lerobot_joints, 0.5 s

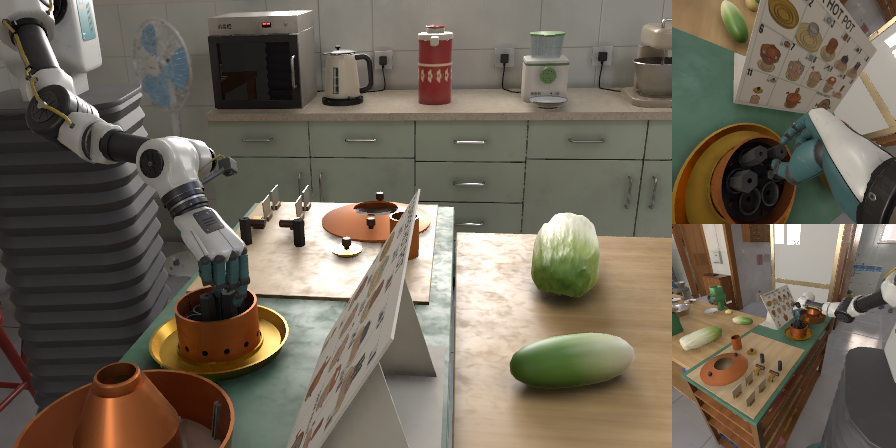R joints 28 43 49 25 -51 21, 467 -682 107, -1 0 -100, 73 -68 -1, 15, tips 15 26 124, 15 67 125, 7 44 67, -10 41 61, -22 40 55. Torso joints 444. Base. Camera 654 -1599 567, -2 93 -36, 100 0 -4
{"j1.pos": 27.9, "j2.pos": 43.5, "j3.pos": 48.6, "j4.pos": 24.6, "j5.pos": -50.9, "j6.pos": 20.7, "grip.pos": 15, "thumb_x.pos": 14.7, "thumb_y.pos": 25.8, "thumb_z.pos": 124.0, "index_x.pos": 15.4, "index_y.pos": 66.9, "index_z.pos": 125.5, "middle_x.pos": 6.6, "middle_y.pos": 44.1, "middle_z.pos": 66.9, "ring_x.pos": -10.2, "ring_y.pos": 40.6, "ring_z.pos": 60.5, "little_x.pos": -21.8, "little_y.pos": 40.0, "little_z.pos": 55.3, "t1.pos": 443.9, "forward.pos": 0.0, "left.pos": 0.0, "turn_left.pos": 0.0}

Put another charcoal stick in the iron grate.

{"j1.pos": 26.1, "j2.pos": 45.6, "j3.pos": 54.6, "j4.pos": 25.8, "j5.pos": -55.2, "j6.pos": 22.8, "grip.pos": 14, "thumb_x.pos": 14.6, "thumb_y.pos": 26.2, "thumb_z.pos": 124.0, "index_x.pos": 15.5, "index_y.pos": 66.1, "index_z.pos": 125.5, "middle_x.pos": 6.7, "middle_y.pos": 42.0, "middle_z.pos": 72.3, "ring_x.pos": -10.2, "ring_y.pos": 41.0, "ring_z.pos": 64.7, "little_x.pos": -21.7, "little_y.pos": 39.9, "little_z.pos": 58.1, "t1.pos": 443.9, "forward.pos": 0.0, "left.pos": 0.1, "turn_left.pos": 0.0}
